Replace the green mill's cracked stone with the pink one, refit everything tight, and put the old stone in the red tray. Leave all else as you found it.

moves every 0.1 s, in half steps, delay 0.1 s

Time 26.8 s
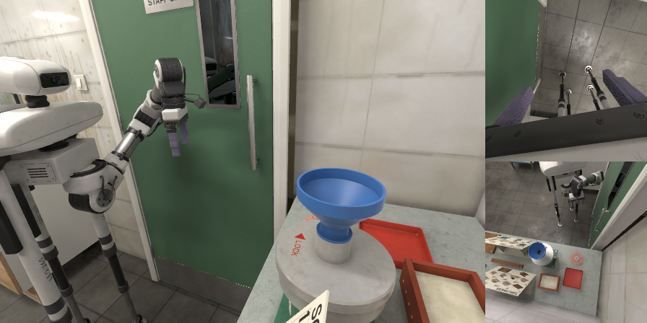C523 R447564433500600501500501400110e400548495

hold
R500496500
R500490500e500490500
R500478500e500478500
R500468500e500466502
R500458500e500458500
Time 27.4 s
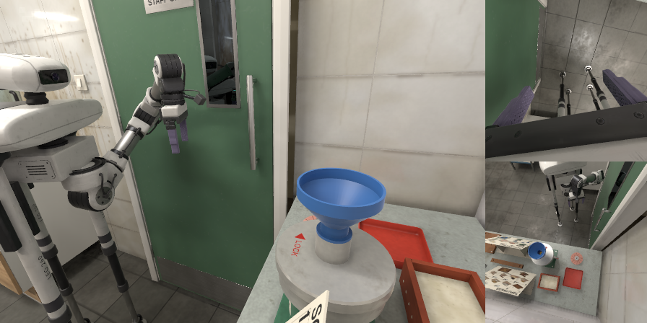C523 R447559433500600501500501400110e400544495

R500450500e500454498
R500448500e501454496
R500452500e502456498
R500458500e500458500
R500458500e500458500
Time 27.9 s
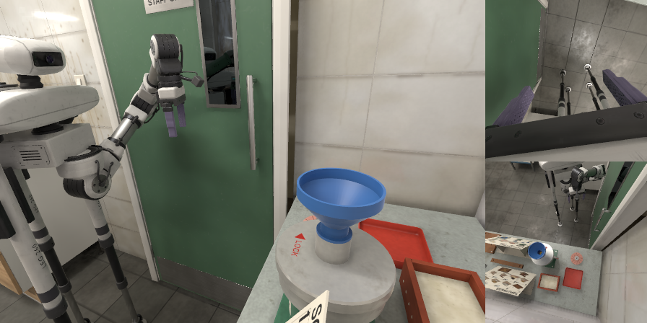C523 R447547433500600501500501400110e400532495

R500460500e500458500
R500458500e500458500
R500460500e500458500
R500458500e500458500
R500458500e500458500
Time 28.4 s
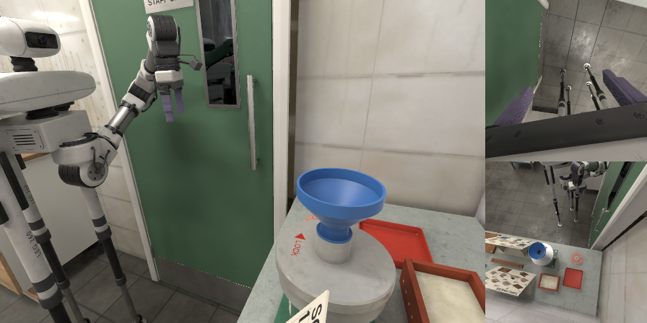C523 R447536433500600501500501400110e400522495

R500456500e500458500
R500460500e500458500
R500460500e500458500
R500460500e500458500
R500456500e500458500
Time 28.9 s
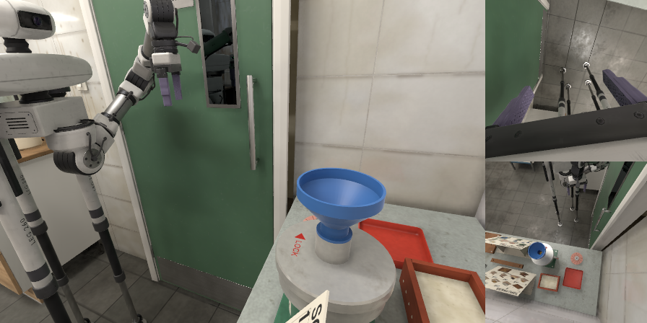C523 R447525433500600501500501400110e400511495

R500458500e500458500
R500458500e500458500
R500460500e500460502
R500460500e500458502
R500466500e499460504
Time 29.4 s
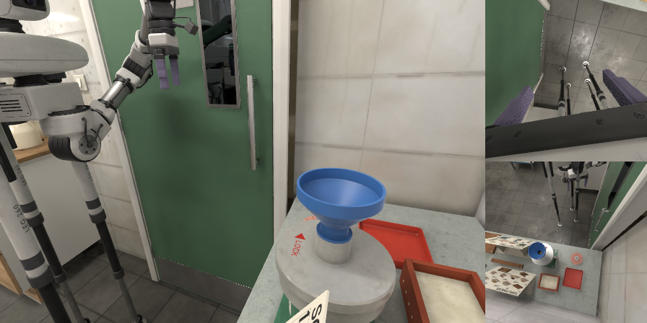C523 R447515433500600501500501400110e400502495

R500474500e499466504
R500486500e498482502
hold
hold
hold
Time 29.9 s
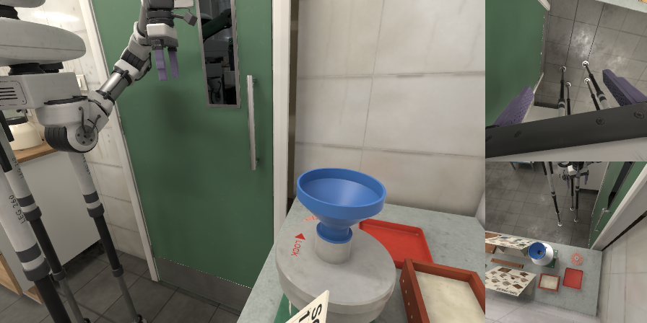C523 R447511433500600501500501400110e400495495

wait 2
E506507
E524529
E551562
E578595
E596617
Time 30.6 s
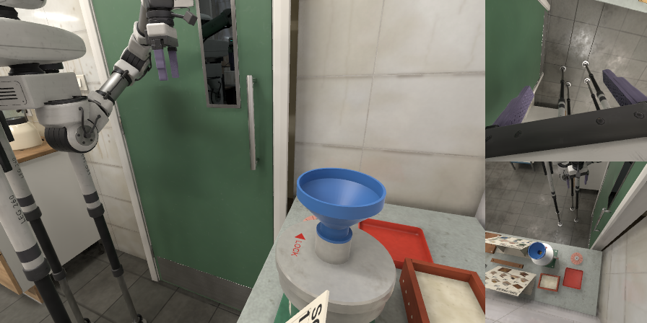C523 R447510433500600501500501400110e400495495

E599621
E586605
E560572
hold
hold
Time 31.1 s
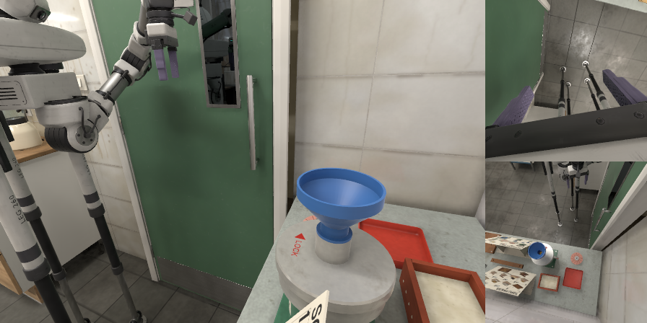C523 R447510433500600501500501400110e400495495

hold
hold
hold
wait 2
B503499498
B510496493
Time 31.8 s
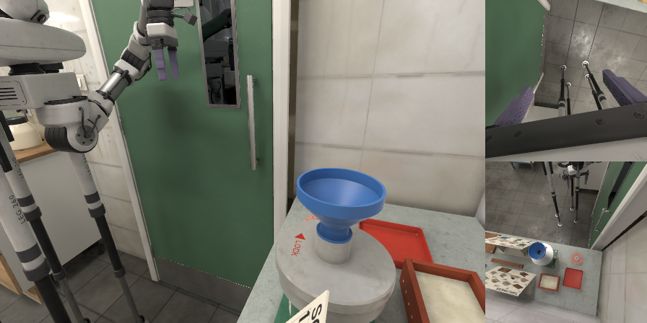C523 R447510433500600501500501400110e400495495

B520492487
B529487481
B538484476
B545480470
B552477466
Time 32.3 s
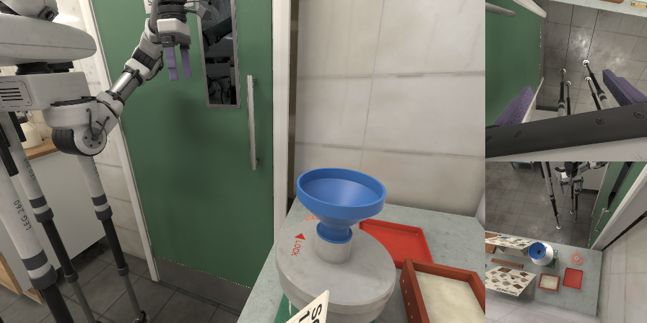C523 R463510415500600501493501400110e421495481

B557474462
B561473460
B564472458
B565471457
B565470456
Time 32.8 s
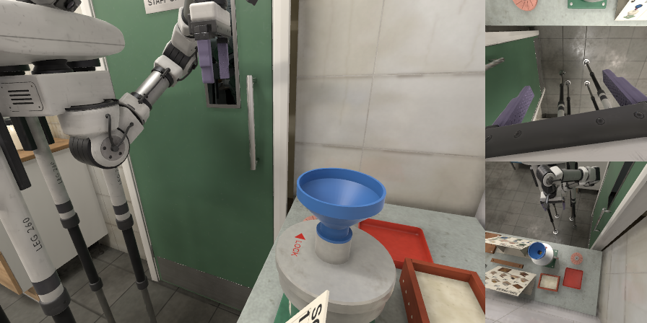C523 R492510378500600501478501402110e459495449

B564471457
B561472459
B557475463
B551477466
B544481470
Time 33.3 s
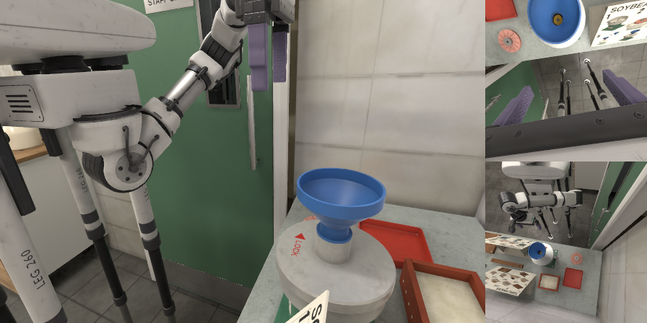C523 R513511337500600501465501406110e491495413

B537484475
B529488481
B520492487
B510496493
hold
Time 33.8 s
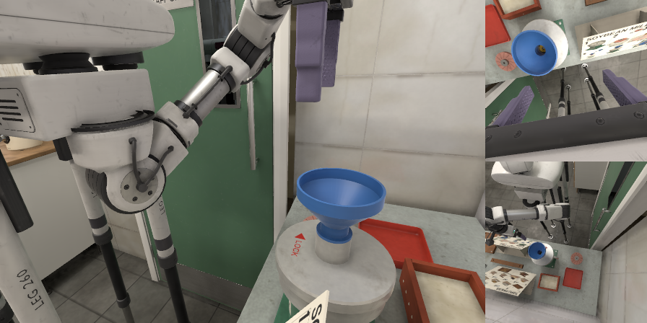C523 R521511318500600501459501409110e503495395

hold
hold
hold
R502502500500500500460
R506512512500498500460
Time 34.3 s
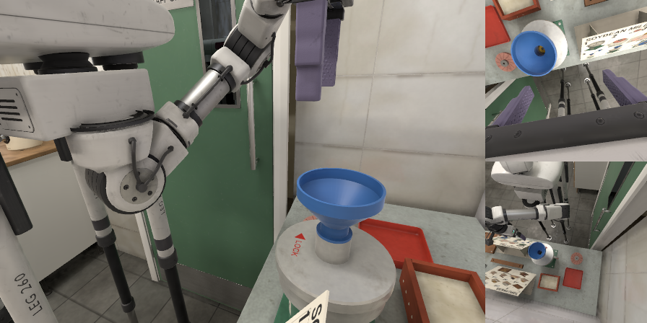C523 R520511319501600501459501409110e503495396

R515526526500494500460
R525544543500490500500
R534556555500486500460
R538564563500484500460e482550555
R540566565500484500460e464534555
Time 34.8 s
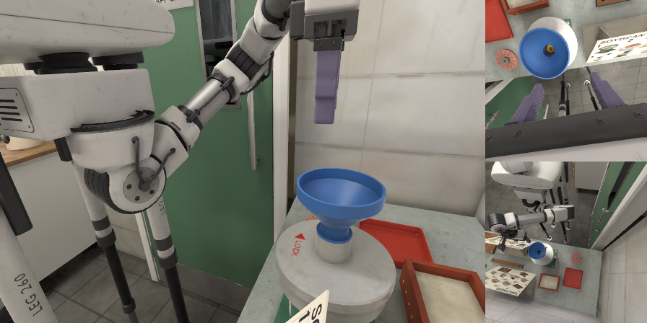C523 R527522330500600501468501405070e501505405

R540568567500484500460e452522554
R538568567500484500500e458528549
R536564565498486500500e463530541
R534558557500488500500e459514533
R527544543500490500500e467502521
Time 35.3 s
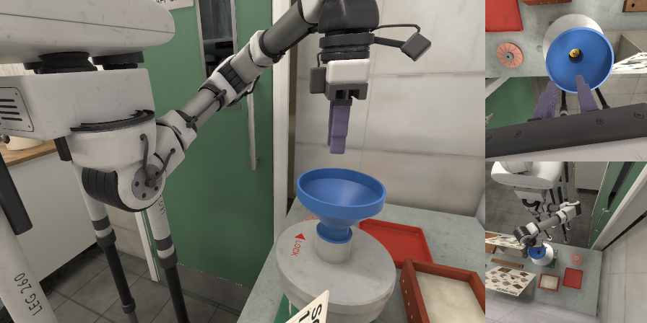C523 R537539346500600500480500402030e490511417

R517528527500492500500
R508512514
hold
R500500500
hold
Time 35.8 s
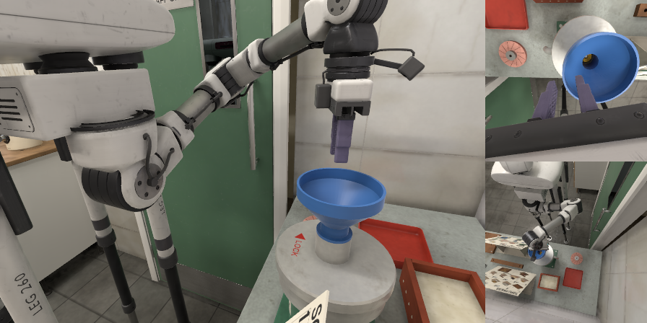C523 R539543350499600500484500401030e488512419

hold
hold
R498514502
R496528504
R494538504
R494538504500500498481
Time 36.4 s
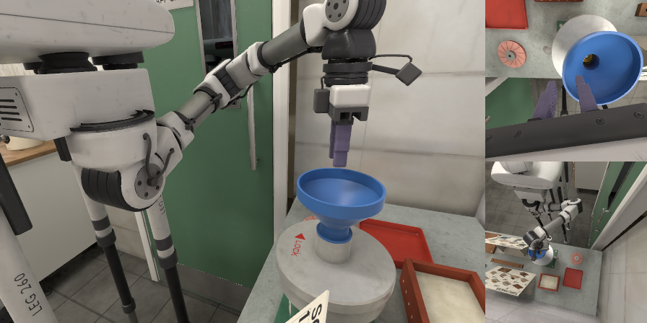C523 R539547351500600500484500401030e488515420

R494532504
R496522502
R498512502
hold
R500500500
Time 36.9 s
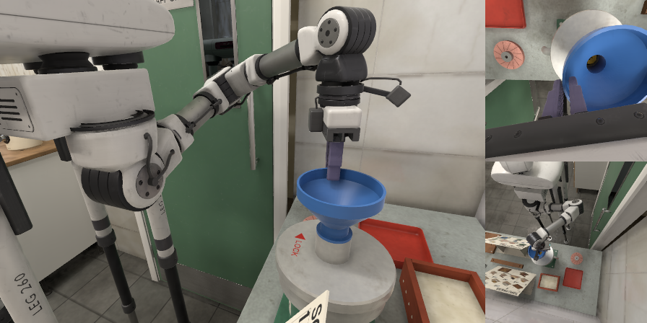C523 R538553351500600500484500401011e487518422

R500500500500500500489
hold
hold
hold
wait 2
R500482500
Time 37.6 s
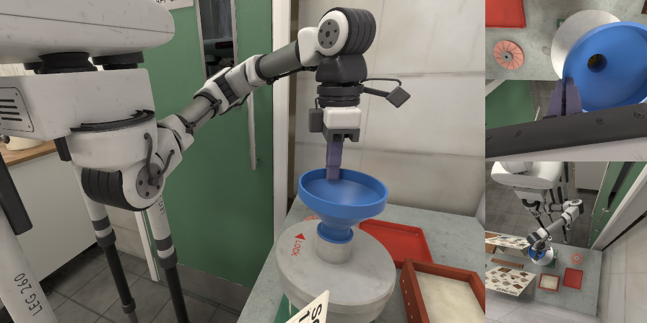C523 R538553351500600500484500401003e487518422

R500462500
R502454504500498500500e494472492
R508460514500494500500
R523468541500484500500
R538478569500476500500
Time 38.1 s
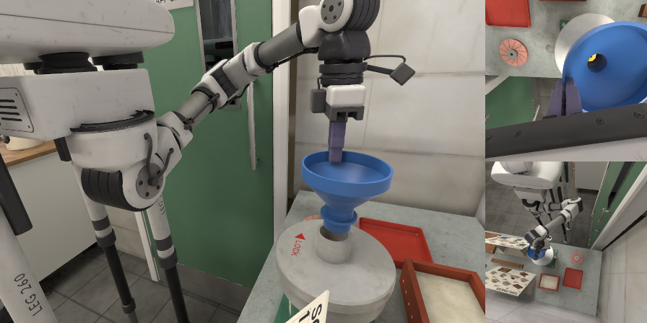C523 R540544355500600500489500401003e485513421

R549490588500472500500
R553496598500470500500
R555502600500468500500e484504509
R557504600500466500500e490500504
R557510602500466500500e496506504
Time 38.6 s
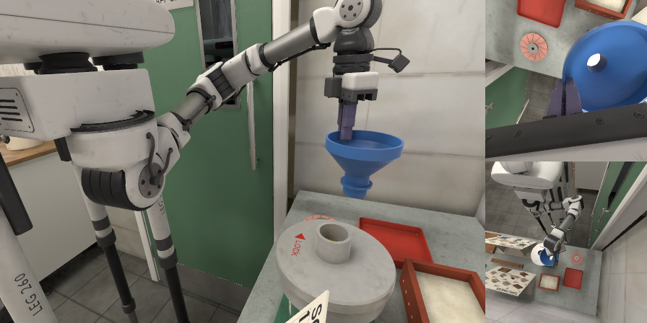C523 R554542380500600500517500401003e481514423

R557514602500466498500e504508502
R557520600502468498500
R555526598502468500500
R555534596500468500500
R555540594500466498500
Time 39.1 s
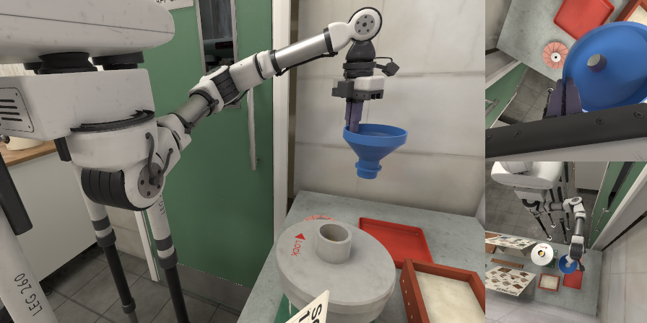C523 R568548405499600499545500411003e485517423

R553550590502466498500
R549560586502466500500
R545572579502468500500
R542582571500468498500
R536594559500468498500
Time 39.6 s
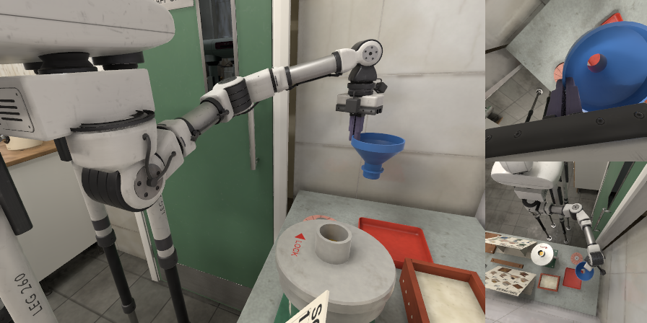C523 R580564427499600500569500428003e493525421

R530602549502466498500
R521608535502466500500
R517610523500468500500
R510602514500472498500
R506590506500478498500
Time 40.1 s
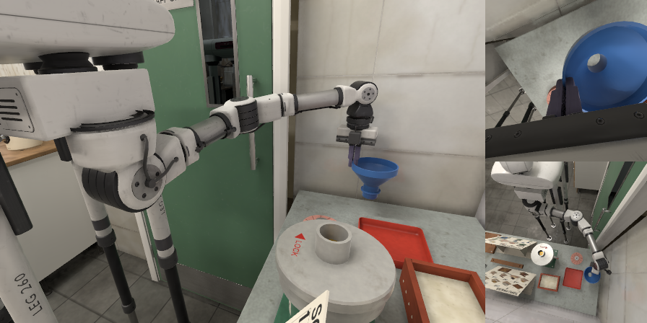C523 R586591436500600500587500451003e497538421

R502568502500488500500
R500548498500496500500
R500522500
R500508500
hold
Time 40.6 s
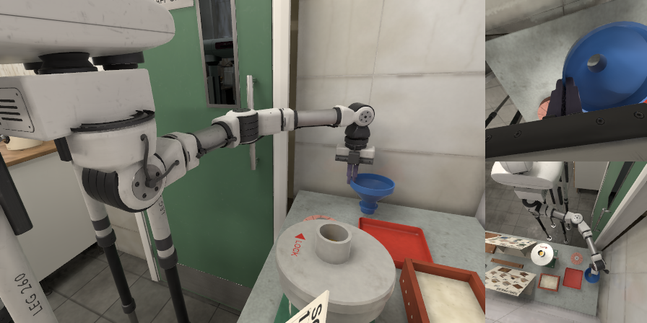C523 R586602436500600500590500456003e497544421

hold
R500508500
R500518500
R500522500
R500516500
hold
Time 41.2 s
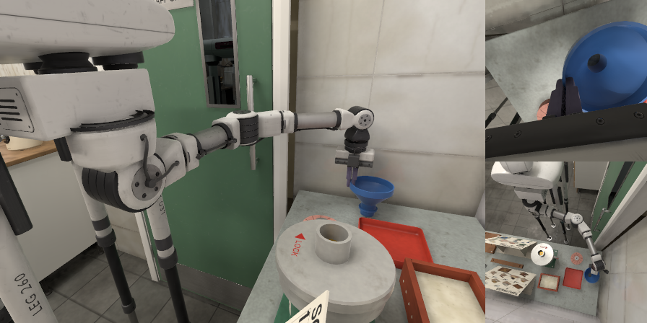C523 R586606436500600500590500455003e497545421

hold
hold
R500500500500500500500
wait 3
R500502500500500500527
hold
hold
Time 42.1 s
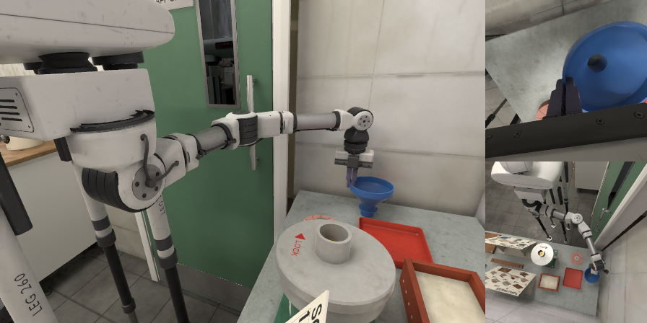C523 R586606436501600500589500455003e496545421

hold
hold
hold
hold
hold
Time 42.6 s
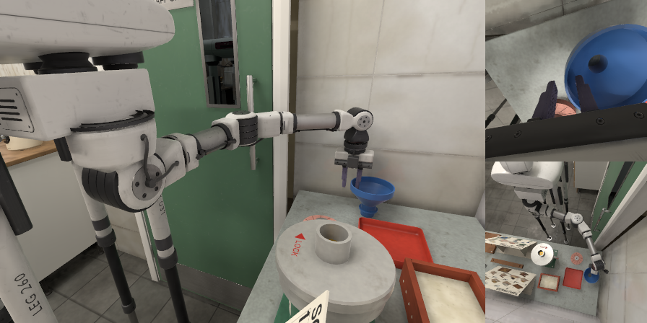C523 R586606436500600500589500455030e496546421

hold
hold
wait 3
R500484500
R498466500500502500534
R492448492500514500500
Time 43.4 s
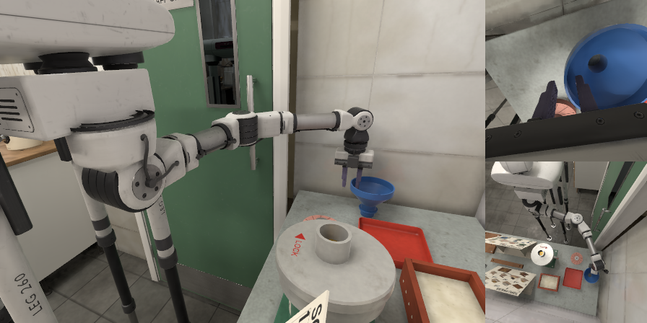C523 R586604436500600500589500455030e496544422

R479444483500532500500
R457460463500548500500
R436482444500560500500
R420504429500568502500
R413518421500574502500
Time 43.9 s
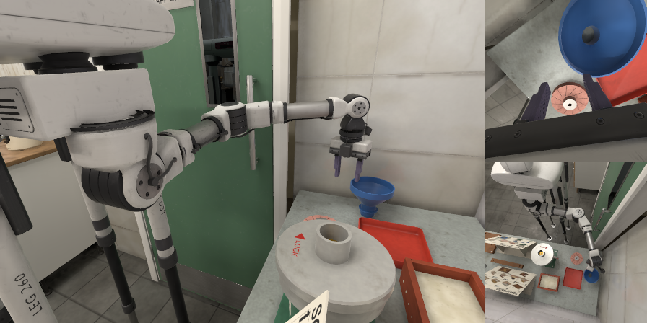C523 R576594427501600501567500425064e483540429

R415542423498578500500
R424562431498576500500
R442578450498556502500
R465580467500536502500
R483566485500520502500
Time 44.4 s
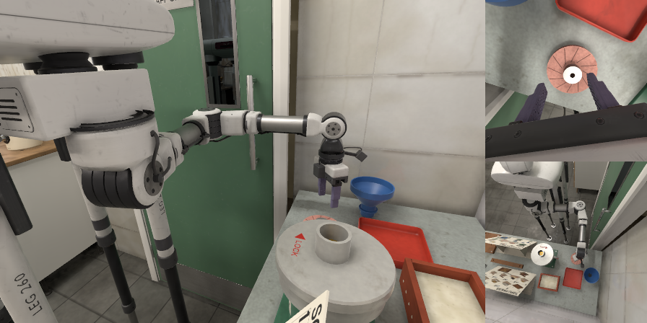C523 R557608411500600500513500401064e469547434

R494546492498510500500
R498522498
R498508500500500500500
hold
hold
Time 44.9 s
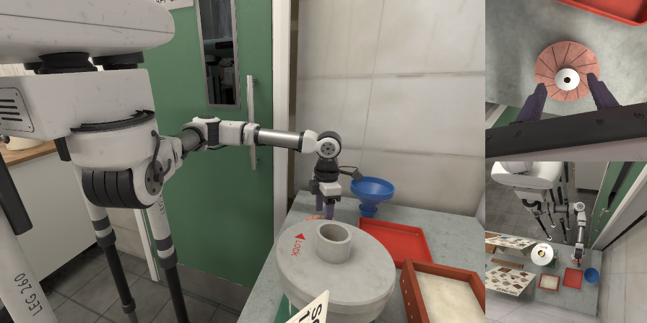C523 R555616409500600500506500400064e469550434

R500512498
R500524498
R498530498
R498530498500500500484
R496524498
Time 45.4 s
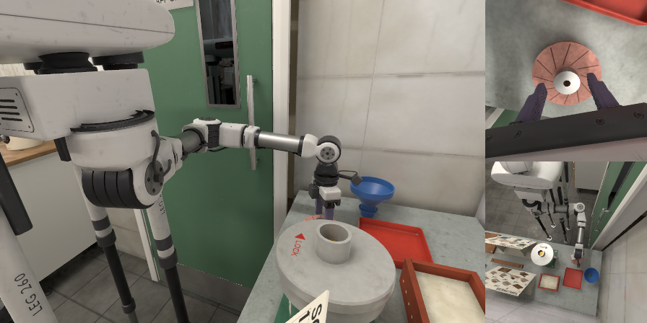C523 R555621409500600500507500400064e469552434

R498518498
hold
R500504500
hold
R500500500500500500460
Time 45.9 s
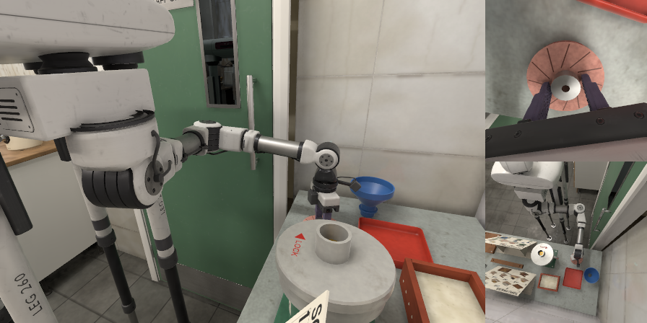C523 R555624409500600500507500400048e469554433

R500500500500500500460
R500500500500500500490
R500500500500500500490
R500500500500500500490
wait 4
R500482500e500500500
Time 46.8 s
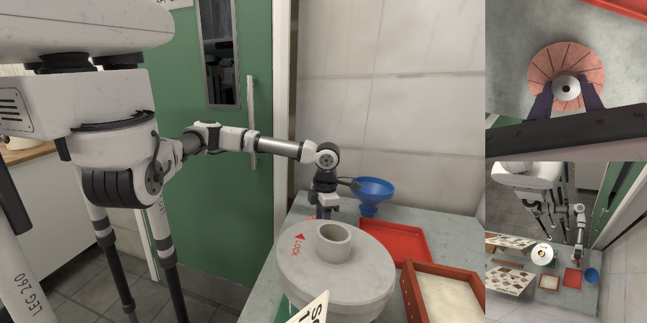C523 R555624409500600500506500400040e469554433

R500458500
R498428496498502500490
R490406494498506500490
R479392485500510498490
R467396475500512498500
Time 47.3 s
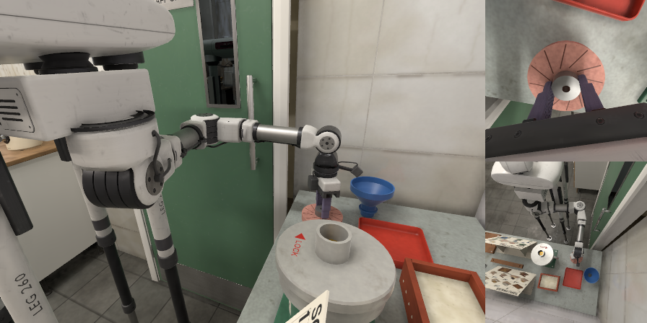C523 R553607408500600500503500400039e466545434

R447418460500514500500
R430448448500514502500
R420486441500516500500
R422522441500516500500
R436560452500516500500
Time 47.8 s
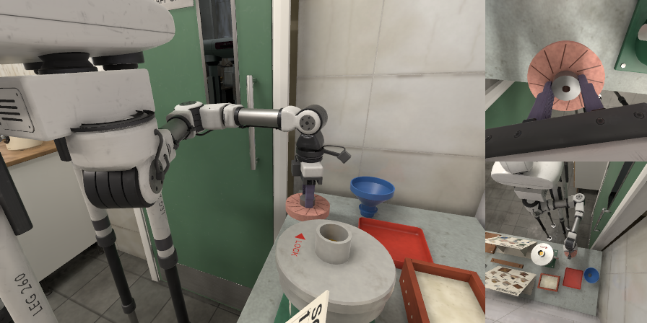C523 R535597395501600501489501401039e455540436

R455584466498514502500e478548505
R473588481498508502500
R488578490500504500500
R496558498500502500500
R498540500
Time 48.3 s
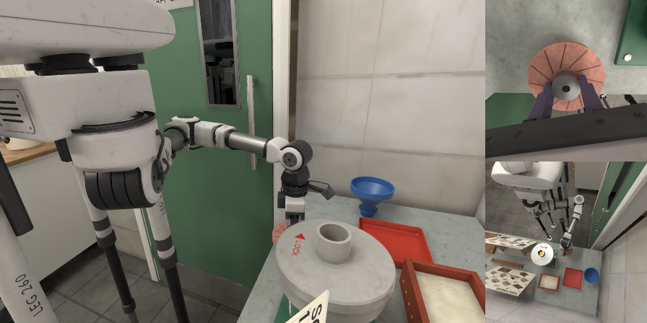C523 R529617390500600500482500402039e452549436

R500518500
hold
R500496500
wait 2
R500504500
R500512500
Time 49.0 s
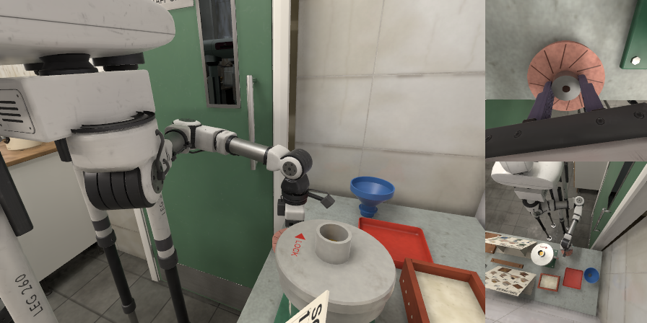C523 R529622390500600500482500402039e452552436

R500514500
R500510500
hold
hold
hold
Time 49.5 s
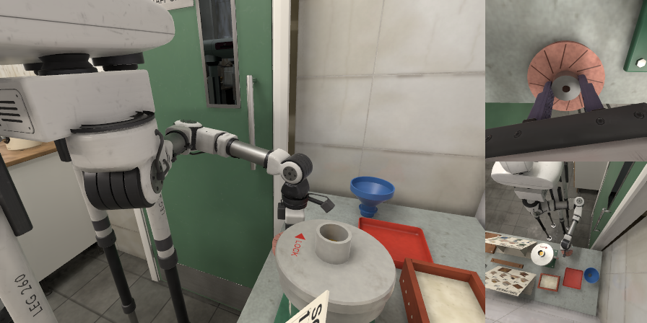C523 R529624390500600501482501402039e453553436

R500496500500500500500
hold
hold
hold
R500500500500500500525
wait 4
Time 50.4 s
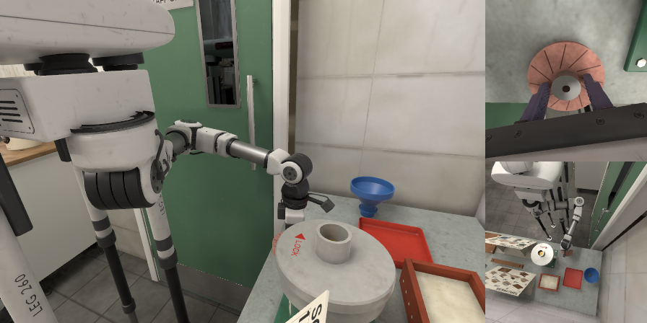C523 R529624390500600501482501402064e453553436

hold
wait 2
R500482500498500498500
R500462498498500498516
R500432498500502500500
R500410496500506500500
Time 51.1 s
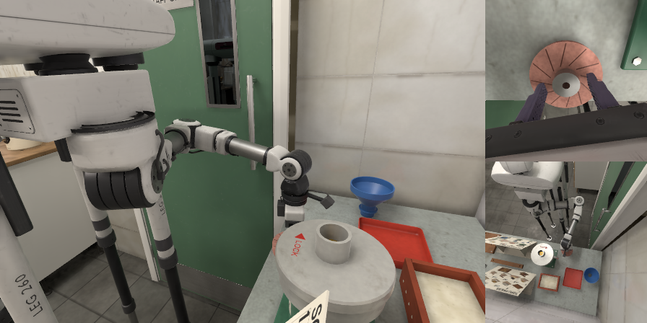C523 R529619390500600500482500402064e452549436

R502390490500510500500
R503382480500516500500e512448498
R505378468500520500500
R505382456500522502500
R506392440500522502500
